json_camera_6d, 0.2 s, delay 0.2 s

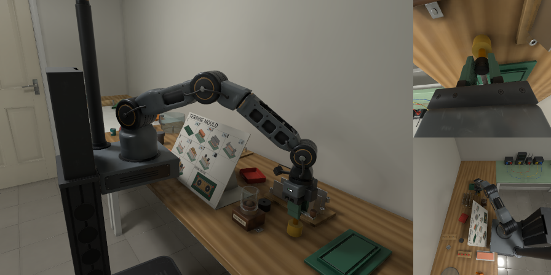R 277 225 797, 0 96 29, 81 -17 56, 25. Base. Camera 1364, 2 -95 -31
{"arm": {"position": [0.277, 0.225, 0.797], "rotation": [-0.585, -0.232, 0.777, 0.811, -0.171, 0.560], "gripper": 0.025}, "base": [0.000, 0.000, 0.000]}

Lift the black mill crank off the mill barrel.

{"arm": {"position": [0.277, 0.228, 0.798], "rotation": [-0.585, -0.232, 0.777, 0.811, -0.171, 0.559], "gripper": 0.000}, "base": [0.000, 0.000, 0.000]}
